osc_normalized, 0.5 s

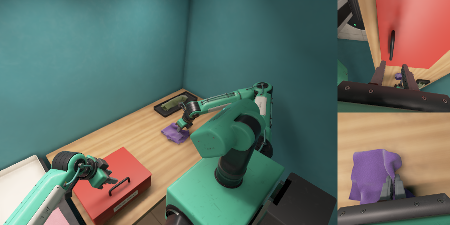R 525 -319 18, 38 5 -93, 3 -100 -4, 6. L 394 207 185, 2 -53 -84, 100 -5 5, 36. Base. Camera -63 374 841, 56 -56 -61, -69 -72 3

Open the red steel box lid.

[0.004, 0.044, 0.233, 0.000, 0.000, 0.000, 0.91, 0.000, 0.000, 0.000, 0.000, 0.000, 0.000, 0.35, 0.000, 0.000, 0.000]
